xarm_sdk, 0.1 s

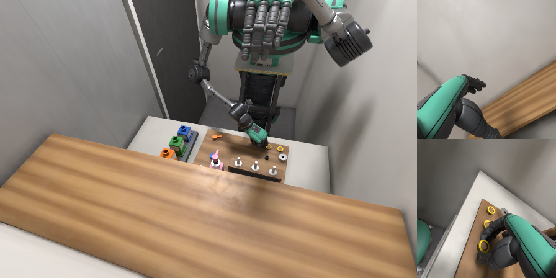R 344 42 24, -1 0 -100, 18 98 0, 21, tips 15 28 125, 24 64 126, 7 64 126, -10 40 66, -21 39 60. L 582 2 624, 50 0 -87, -87 0 -50, 96, tips 15 12 123, 21 -106 124, 4 -106 125, -13 -107 122, -28 -104 102. Base. Camera 980 46 855, -57 -23 -78, -28 96 -8
right.set_servo_cartesian([343.7, 41.8, 23.5, -180.0, -0.4, 169.4])
right.set_gripper_position(188)
right.move_thumb(14.9, 28.0, 125.2)
right.move_index(23.9, 63.9, 125.9)
right.move_middle(6.5, 64.5, 125.7)
right.move_ring(-9.7, 39.9, 66.0)
right.move_little(-21.5, 39.0, 60.0)
left.set_servo_cartesian([582.1, 1.8, 624.4, -150.3, 0.0, -89.8])
left.set_gripper_position(850)
left.move_thumb(15.1, 12.0, 123.1)
left.move_index(21.1, -105.6, 124.2)
left.move_middle(4.0, -106.2, 125.3)
left.move_ring(-12.5, -106.9, 121.5)
left.move_little(-28.1, -104.4, 102.2)
base.move(0.0, 0.0, 0.0)

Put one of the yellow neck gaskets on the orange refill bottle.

right.set_servo_cartesian([343.8, 41.7, 23.2, -180.0, -0.4, 169.4])
right.set_gripper_position(50)
right.move_thumb(15.9, 36.0, 123.2)
right.move_index(23.8, 62.2, 124.8)
right.move_middle(6.5, 62.5, 124.7)
right.move_ring(-9.7, 39.9, 63.0)
right.move_little(-20.5, 39.0, 57.0)
left.set_servo_cartesian([582.3, 1.6, 624.3, -150.3, 0.0, -89.8])
